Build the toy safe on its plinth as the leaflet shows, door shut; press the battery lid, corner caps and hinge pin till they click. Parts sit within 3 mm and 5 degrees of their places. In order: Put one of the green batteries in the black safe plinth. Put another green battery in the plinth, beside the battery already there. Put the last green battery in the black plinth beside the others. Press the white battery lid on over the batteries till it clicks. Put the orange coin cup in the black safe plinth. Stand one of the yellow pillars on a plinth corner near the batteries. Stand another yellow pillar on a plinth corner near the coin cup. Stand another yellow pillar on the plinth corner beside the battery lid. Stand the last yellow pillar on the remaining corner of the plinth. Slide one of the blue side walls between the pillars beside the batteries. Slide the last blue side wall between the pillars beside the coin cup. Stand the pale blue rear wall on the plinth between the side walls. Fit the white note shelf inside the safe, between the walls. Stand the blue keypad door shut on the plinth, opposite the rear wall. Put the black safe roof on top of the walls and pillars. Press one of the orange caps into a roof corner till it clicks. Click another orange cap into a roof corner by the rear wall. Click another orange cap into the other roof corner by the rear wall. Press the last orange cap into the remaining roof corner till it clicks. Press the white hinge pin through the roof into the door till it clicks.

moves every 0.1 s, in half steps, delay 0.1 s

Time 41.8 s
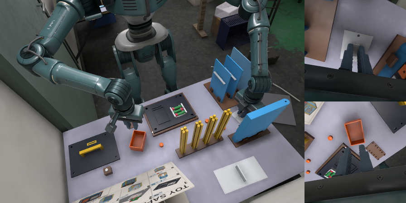C555 R466657329500600500402500520018e398592360 L586694358499600501548501412011e586598421

L497468499
L492458497500510500500
L481462498500524500500e509470500
L465474493500546500500e499476494
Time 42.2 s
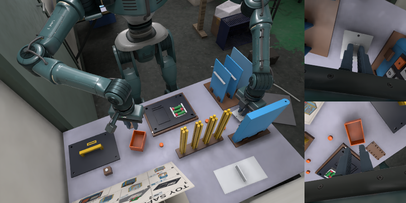C555 R466657330500600500402500520018e398592360 L585688358499600501543501410011e589593422

L451488491500562500500e491488487
L444494490500570500500
L444494490500572500500
L445494490500570500500
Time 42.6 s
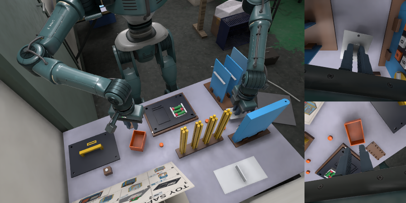C555 R466657329500600500402500520018e398592360 L575685356500600501500501400011e587591420

L443494489500570500500
L444494490500572500500e480494479
L443494493500572500500
L445494494500570500500
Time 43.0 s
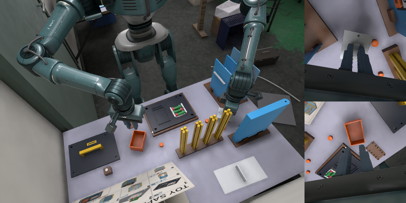C555 R466657329500600500402500520018e398592360 L563683354500600501450501414011e583591416

L445496497501570502500
L445496501501572502500
L444494504500572500500e483492484
L446494505500572500500e483490484
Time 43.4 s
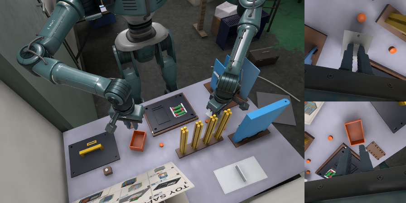C555 R466657329500600500402500520018e398592360 L551682354500600501413500450011e579591413

L445494506500572500500e480492483
L446494509500570500500
L446492512500570500500
L447494516500570500500
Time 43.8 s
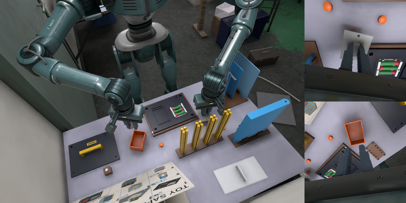C555 R466657329500600500402500520018e398592360 L540681356501600501400501500011e576589410

L446494516500572500500
L446494518500572500500e481492485
L446494521500572500500e482492487
L447496520500572500500e479492486
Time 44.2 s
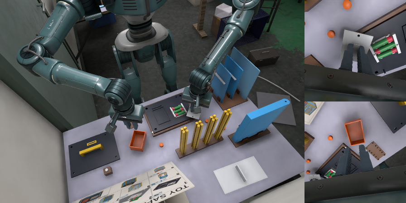C555 R466657330500600500402500520018e398592360 L528680359501600500414501550011e572588407

L447496520501570502500
L447496520502568499500
L451498518500564500500
L466508513500544500500
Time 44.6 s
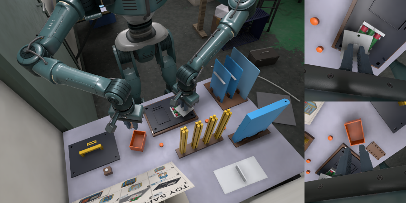C555 R466657329500600500402500520018e398592360 L517679363501600501449500586011e568588404

L481516507500524500500
L493514504500510500500
L498506501
hold
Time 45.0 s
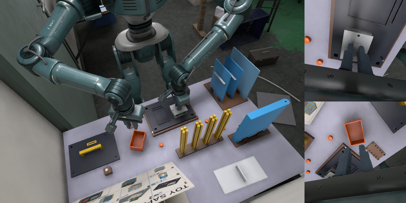C555 R466657329500600500402500520018e398592360 L513681365501600500464500593011e566590404

hold
hold
L500504500
L500508500499500498500
L500514500
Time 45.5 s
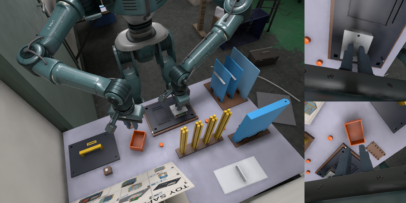C555 R466657330500600500402500520018e398592360 L514682365501600500464500593011e566590404

L500518500
L500514500
hold
hold
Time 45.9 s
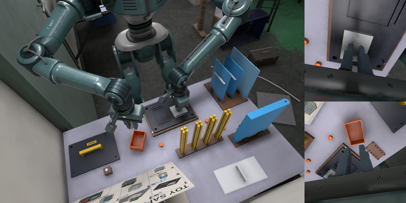C555 R466657330500600500402500520018e398592360 L514684365502600500464501593011e565591404

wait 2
L500508500
L500514500
L500518500e491502496
Le491504496
L500510500
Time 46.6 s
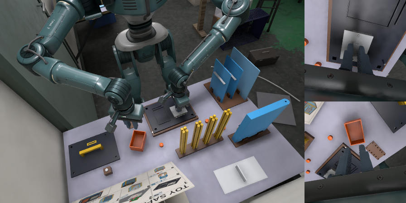C555 R466657330500600500402500520018e398592360 L514685365502600500464501593011e564591403

L500504500
L500502500
hold
hold
hold
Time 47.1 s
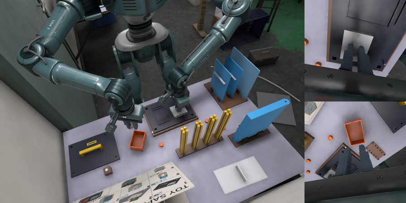C555 R466657330500600500402500520018e398592360 L514685365502600500464501593011e565591403

hold
L500502500500500500513
hold
hold
hold
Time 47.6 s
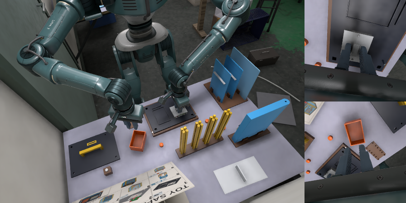C555 R466657329500600500402500520018e398592360 L514685365501600500464501593024e565591403

R500506500500500500540 L500490500
R500518500500500500540 L500476500
R498538501500500500540 L502458499500498500500
R500560500500500500540 L505446497500492500500
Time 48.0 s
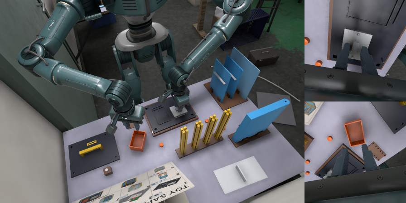C555 R466661330500600500402500520037e399594360 L514680365502600500464501593024e566588404

R499576498500500500534 L517442494500476500500
R500582500 L531444486500452500500e525464510
R500570500e513524503 L543444483501436502500e529464512
R500548500 L547444483501430502500
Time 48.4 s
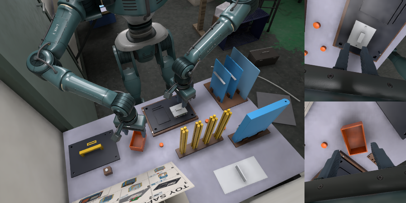C555 R466677330500600500402500519071e402600361 L519668362501600500438501578024e571581406

R499524498 L549444482500430500500
L549444482500430500500
R500502500 L549444482500430500500
L549442482501428502500e523464520
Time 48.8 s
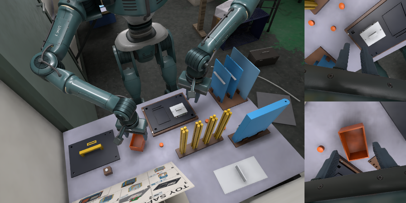C555 R466680330500600500402500519071e402601361 L530656359501600500407501537024e578575410

L549442482500428500500
L549444482500428500500
L546448484500434500500
L541454484500442500500
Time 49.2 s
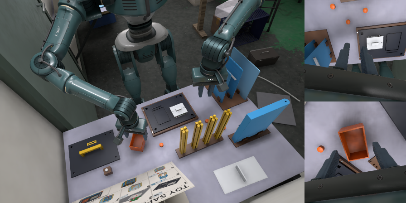C555 R466680330500600500402500519071e402601361 L540644355500600500401500487024e582569414

R500500500 L529472487500456500500
L517496494500474500500
L508510498500488500500
hold
